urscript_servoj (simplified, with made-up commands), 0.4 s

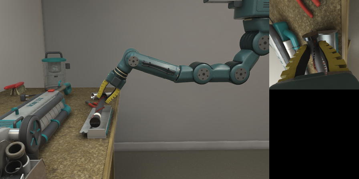R joints -5 35 43 30 -7 -74 -87, 668 -26 72, 57 -7 -82, -82 -5 -57, 21. Torso joints 326. Base. Camera 553 1044 331, -3 -98 -20, -100 3 0
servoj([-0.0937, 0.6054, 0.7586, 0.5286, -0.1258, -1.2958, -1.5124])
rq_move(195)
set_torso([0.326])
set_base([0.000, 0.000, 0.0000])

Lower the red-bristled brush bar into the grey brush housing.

servoj([-0.0922, 0.5787, 0.7652, 0.5464, -0.1262, -1.2711, -1.5216])
rq_move(240)
